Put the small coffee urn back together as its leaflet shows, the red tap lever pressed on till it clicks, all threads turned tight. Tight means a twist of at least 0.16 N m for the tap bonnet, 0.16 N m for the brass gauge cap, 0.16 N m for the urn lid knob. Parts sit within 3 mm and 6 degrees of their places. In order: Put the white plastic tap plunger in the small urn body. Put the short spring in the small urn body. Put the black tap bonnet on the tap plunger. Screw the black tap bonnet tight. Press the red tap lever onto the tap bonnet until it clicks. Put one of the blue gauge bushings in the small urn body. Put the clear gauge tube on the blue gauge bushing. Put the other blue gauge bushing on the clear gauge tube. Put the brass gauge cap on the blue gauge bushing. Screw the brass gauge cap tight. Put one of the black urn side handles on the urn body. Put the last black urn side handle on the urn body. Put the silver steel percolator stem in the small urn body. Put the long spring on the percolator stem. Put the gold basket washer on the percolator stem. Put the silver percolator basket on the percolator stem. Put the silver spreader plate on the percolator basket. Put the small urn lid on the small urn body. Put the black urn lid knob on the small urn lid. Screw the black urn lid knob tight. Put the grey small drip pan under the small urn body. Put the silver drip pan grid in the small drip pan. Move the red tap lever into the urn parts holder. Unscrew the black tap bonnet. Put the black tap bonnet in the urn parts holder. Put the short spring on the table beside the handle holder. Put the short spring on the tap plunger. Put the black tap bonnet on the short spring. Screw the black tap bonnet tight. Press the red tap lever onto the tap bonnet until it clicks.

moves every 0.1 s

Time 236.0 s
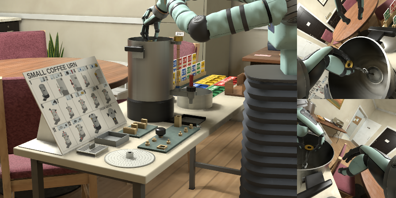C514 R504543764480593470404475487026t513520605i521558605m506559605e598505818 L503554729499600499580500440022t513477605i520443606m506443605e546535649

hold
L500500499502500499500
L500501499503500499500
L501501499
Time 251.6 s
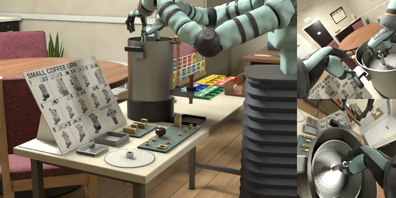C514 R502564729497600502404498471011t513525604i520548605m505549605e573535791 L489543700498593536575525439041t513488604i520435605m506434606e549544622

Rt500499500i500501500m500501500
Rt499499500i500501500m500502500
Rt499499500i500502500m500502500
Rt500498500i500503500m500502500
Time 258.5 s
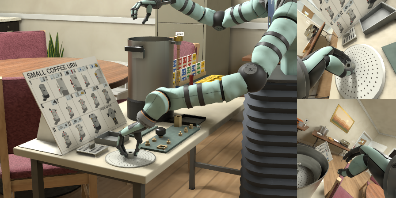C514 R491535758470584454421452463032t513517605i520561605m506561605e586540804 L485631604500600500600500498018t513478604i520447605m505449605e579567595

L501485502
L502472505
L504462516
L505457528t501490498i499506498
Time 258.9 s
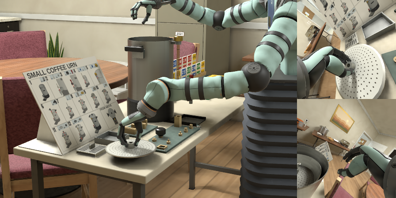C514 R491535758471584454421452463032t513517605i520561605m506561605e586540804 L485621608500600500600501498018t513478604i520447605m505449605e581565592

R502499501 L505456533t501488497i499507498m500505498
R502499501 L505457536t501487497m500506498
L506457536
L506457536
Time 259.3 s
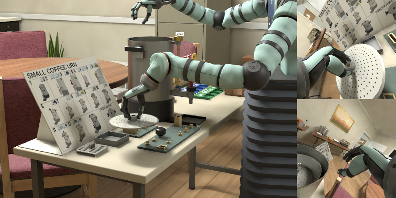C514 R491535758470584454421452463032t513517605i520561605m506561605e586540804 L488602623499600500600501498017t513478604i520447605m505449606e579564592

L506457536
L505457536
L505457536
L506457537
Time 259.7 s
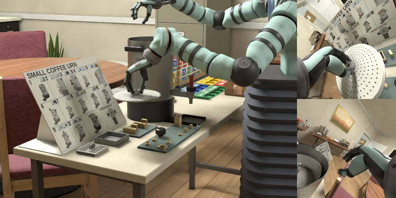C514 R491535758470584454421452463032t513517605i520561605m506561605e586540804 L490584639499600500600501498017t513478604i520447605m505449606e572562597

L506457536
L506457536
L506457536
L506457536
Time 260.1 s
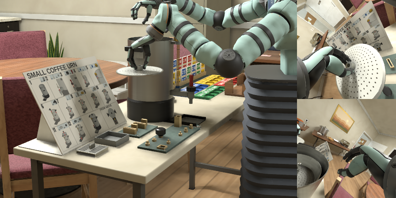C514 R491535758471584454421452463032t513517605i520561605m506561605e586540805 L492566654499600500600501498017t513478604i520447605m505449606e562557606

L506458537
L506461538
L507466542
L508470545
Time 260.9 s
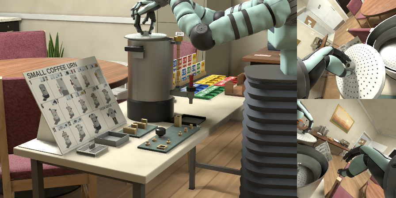C514 R491535758470584454421452463032t513517605i520561605m506561605e586540805 L498541694500600500600500498017t513478604i520447605m505449606e547539638

L509497552
L510500552e499479533
L510501552e497469527
L508502548e499467526
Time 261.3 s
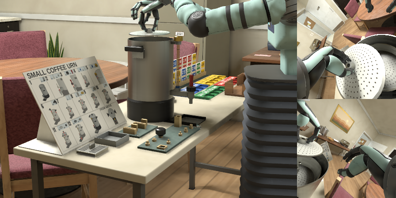C514 R491535759470584454421451463032t513517605i520561605m506561605e586540805 L501542719500600499600500498017t513478604i520447605m505449606e546529654

L506508534e503483521
L504512519e504498513
L502509507e502502505
L501502500
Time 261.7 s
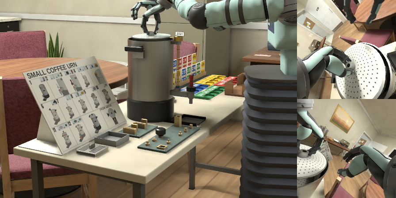C514 R491535759470584454421451463032t513517605i520561605m506561605e586540805 L503546730500600500600500498017t513478604i520447605m505449606e547525660

hold
hold
hold
hold
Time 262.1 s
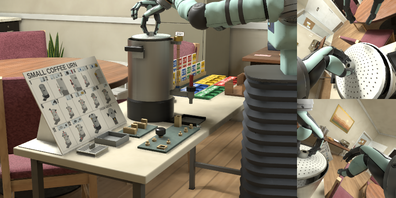C514 R491535758470584454421451463032t513517605i520561605m506561605e586540805 L503546730500600500600500498017t513478604i520447605m505449606e547525660

hold
hold
hold
L501507497498500502500t500488496i499508497
L501515497496500503500
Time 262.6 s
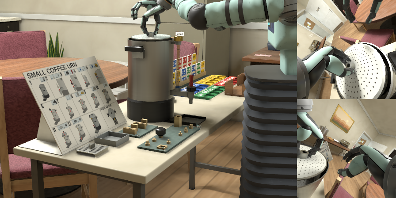C514 R491535758470584454421451463032t513517605i520561605m506561605e586540805 L502548729499600499600501498017t513478604i520448605m505449606e547526660

L502516499497500502500
L502514499
L501514498
L501514498
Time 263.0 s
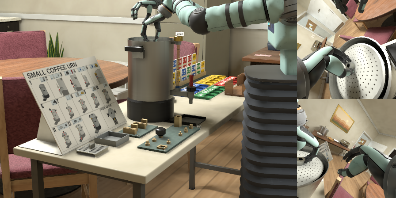C514 R491535759470584454421451463032t513517605i520561605m506561605e586540805 L502555729497600496600503498017t512478604i520448605m505449606e548530660

L502508499
hold
hold
L501498498
Ri500501500
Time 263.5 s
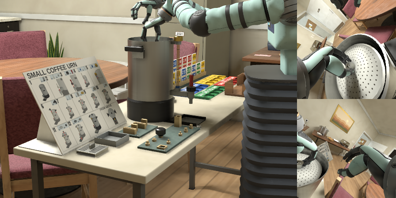C514 R491535759470584454421451463032t513517605i520561605m506561605e586540805 L502558729497600496600503498017t512478604i520448605m505449606e548531660

Rt500497500i500505501m499497498
Rt500489501i498514502m499485489
Rt500480500i496522500m499477474 Lt502487497i498507498
Rt500477499i495521498m500479466
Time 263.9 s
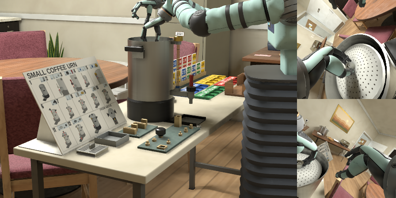C514 R491535758470584454421451463045t512503605i517579606m504542587e586540805 L502558729497600496600503498017t512478604i520448605m505449606e548531659

Rt500482498i495514497m501489472
Rm501497484
Rm500499493
Rm500500496
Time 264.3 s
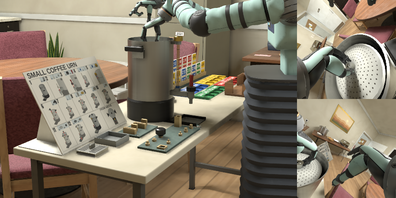C514 R491535758470584454421451463060t512490603i513588604m505536565e586540805 L502558729497600496600503498017t512478604i519448605m505449606e548531659

Rm500501497
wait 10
Lt502488497i499507498m500505498
Lt501495499i500503499m500502499
Lt500501500i500499500m500499500
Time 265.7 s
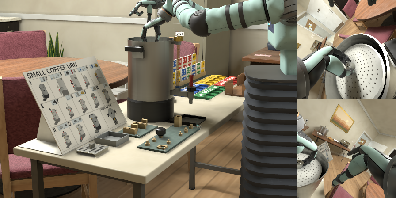C514 R491535758470584454421451463060t512490603i513588604m505537562e586540805 L502558729497600496600503498018t512478604i520448605m505449606e548531659

hold
Lt500501500i500498500m500498500
Lt500502500i500498500m500498500
Lt500504500i500496500m500496500
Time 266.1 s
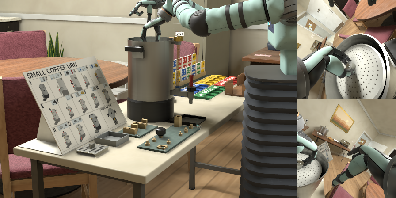C514 R491535758470584454421451463060t512490603i513588604m505537562e586540805 L502558729497600496600503498022t512480604i520445605m505447606e548531659

Lt500509500i500490500m500488500
Lt500506500m500490500
Lt500503500
hold
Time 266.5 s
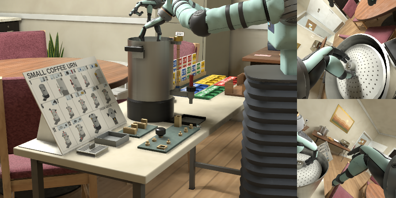C514 R491535758470584454421451463060t512490603i513588604m505537562e586540805 L502558729497600496600503498038t512487604i520436605m505436606e548531659

hold
Rt500504501i499496501
R503507502501501499500t500509500i499490498 L501489498
R506519508503504497500t501512496i500484490 L500475497500501501500
R508530513504506495500t500513489i500486487 L495471487505508504500
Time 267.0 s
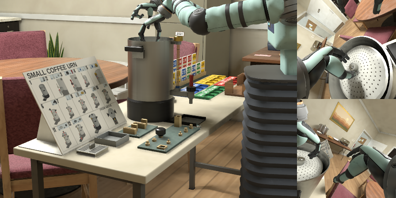C514 R492540760471585456419454464046t513498604i512577602m505537562e588541806 L502553729496600496600504497039t512487604i520435605m505436606e548529660

R510539517505507494500t500512487i501490489 L487473474512517508500
R510544517507508493500t500510490i501490495 L481477464516522511500
R510545517507509493500t501511495i501490499 L479479461517523512500
R511544518507509493500t501510498i501489500 L479481461517524513500
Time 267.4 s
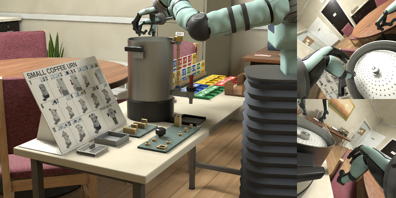C514 R496560769475591467411465471025t513512591i514563592m505537562e596546809 L494543716484597520593522470039t512487604i520435605m505436606e544534634

R511545520507508493500t501511499i500495500 L480481463517524513500
R511545521506508493500t500504500i500499499 L482483468516521511500
R511545520506508493500t499499500i500498499m500500499 L485486474513517509500
R510545520507509493500t499495500i500498500m500499500 L490491483508510506500
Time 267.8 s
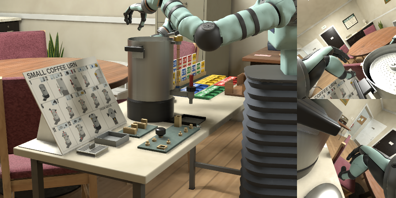C514 R501581779482596479405478480014t514520591i514558591m505537562e602551810 L486535704479586547575545451039t512487604i520435605m505436606e549538615

R510545519507509493500t500501500m500499500 L496496492504503503500
R511545519507508493500t501504500m500500501
R511545520507508493500
R510545520507509493500t500501499i500498499m500501500
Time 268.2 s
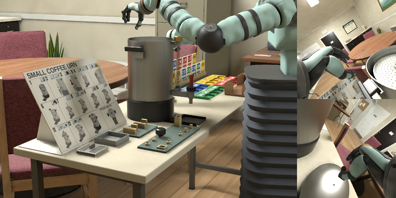C514 R505602788491599490401490491012t514521591i514556592m505536563e605556808 L484535702478584550572548450039t512487604i520435605m505436606e550539613

R510544518507509493500t500499500i500499500
R509537516506507494500t500500499i500499500
R506527512504505496500t501504499i501496499m500500499
R504515506503503498500t501501500i500501500
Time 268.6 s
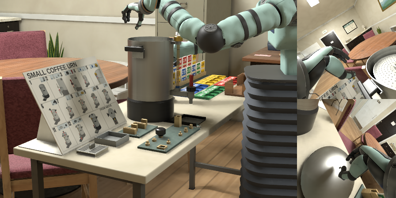C514 R509619796500600498400500501011t514522590i515554591m505537562e604561804 L484535702478584550572548450039t512487604i520435605m505436606e550539613

R502504501t501501500m500500501
Rt500500501m500500501
hold
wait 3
R500497499
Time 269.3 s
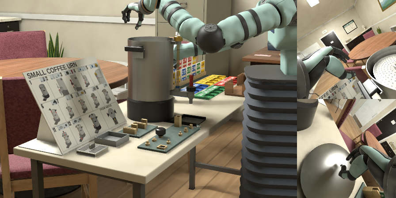C514 R509621796500600500400500502010t515523591i515556591m505537562e604561804 L484535702478584550572548450039t512487604i520435605m505436606e550539613

hold
hold
R498505503
R495512505
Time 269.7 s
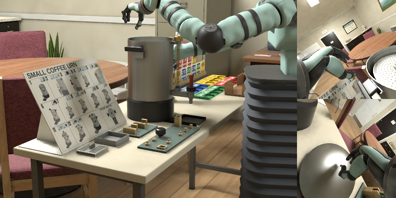C514 R509622797500600500400500502010t515523591i515556591m505537562e603561803 L484535702478584550572548450039t512487604i520435605m505436606e550539613

R497516503
R500516501
R501509499
hold
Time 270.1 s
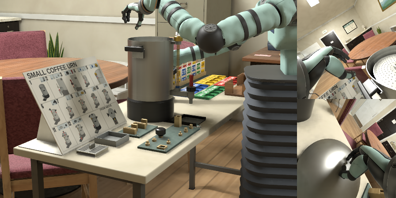C514 R507628798500600500400500502010t515523591i515556591m505537562e601563800 L484535702478584550572548450039t512487604i520435605m505436606e550539613

hold
Rt500503500i500498501
R501499500t500505500i500496501
Ri500495500
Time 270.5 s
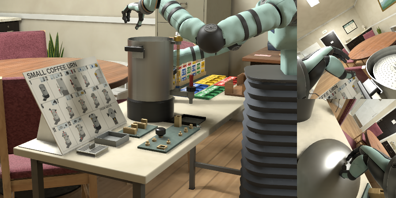C514 R507628798500600500400500502007t514526591i515554591m505537562e601563800 L484535702478584550572548450039t512487604i520435605m505436606e550539613

Ri500495500
Ri500495500
Ri500496501
Rt500501500i500496501
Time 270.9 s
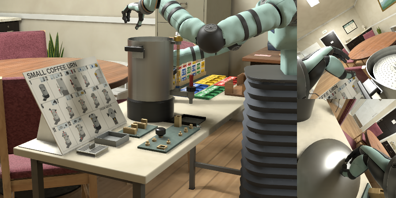C514 R507628798500600500400500502002t515529591i515549591m505537562e601563800 L484535702478584550572548450039t512487604i520435605m505436606e550539613

Rt500503500i500495500
Rt500501500
Rt500501499i500499499
Rt501505497i501496497m500500498
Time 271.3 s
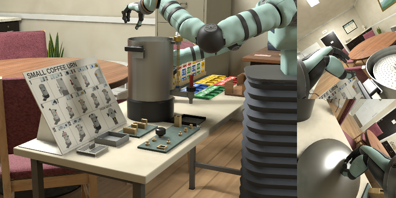C514 R507628798500600500400500502000t514529590i516545591m505537562e601563800 L484535702478584550572548450039t512487604i520435605m505436606e550539613

Rt502510495i502492495m500500497
Rt502511495i502491495
Ri502491495m500500497
Rt501511495
Rm500500497
Ri502490494
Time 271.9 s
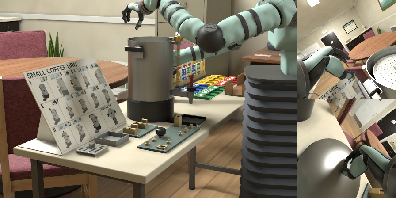C514 R508628798500600500400500502000t515531590i516545591m505537557e601563800 L484535702478584550572548450039t512487604i520435605m505436606e550539613

R501496499
R501485499m500500498
R501471499t501509495i501491495m500500498
R502457499t502510495i502490494m500500498
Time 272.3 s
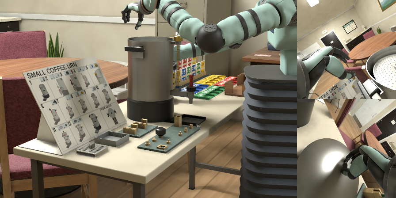C514 R508620798500600500400500502000t514531590i518544592m505537555e602561803 L484535702478584550572548450039t512487604i520435605m505436606e550539613

R504448500i501490493m500500498
R505445500t502510494
R504444499m500501498
R504444499
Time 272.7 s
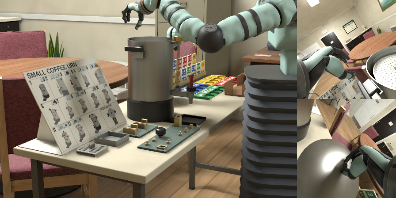C514 R509597798500600500400500502000t514531590i516544592m505537553e605553811 L484535702478584550572548450039t512487604i520435605m505436606e550539613

R504444499
R504444499
R504443499
R505443499
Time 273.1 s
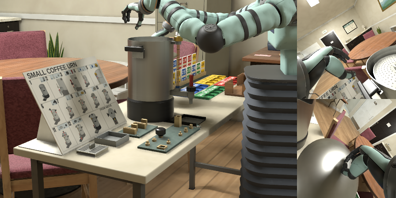C514 R511573798500600500400500502000t514531590i516544592m505538552e605542816 L484535702478584550572548450039t512487604i520435605m505436606e550539613

R504444497e492476505
R503445491e489477502
R502446484
R500452473
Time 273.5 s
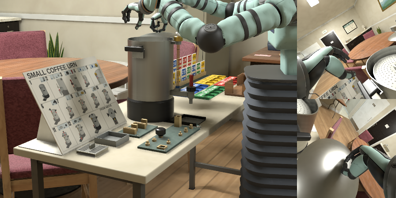C514 R512551793500600500400500502000t514531590i516544592m505538552e602531818 L484535702478584550572548450039t512487604i520435605m505436606e550539613

R498459464
R496468456
R494476451
R494484448
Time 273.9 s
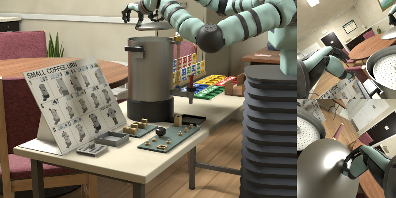C514 R509539774500600500400500502000t514531590i516544592m505538552e591523813 L484535702478584550572548450039t512487604i520435605m505436606e550539613

R494490447
R494492447e469497473
R494492447e469498469
R493491447
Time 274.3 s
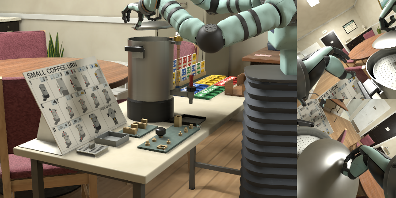C514 R505537750500600500400500502000t514531590i516544592m505538552e578521802 L484535702478584550572548450039t512487604i520435605m505436606e550539613

R494492448
R495497451
R496503458
R498512475
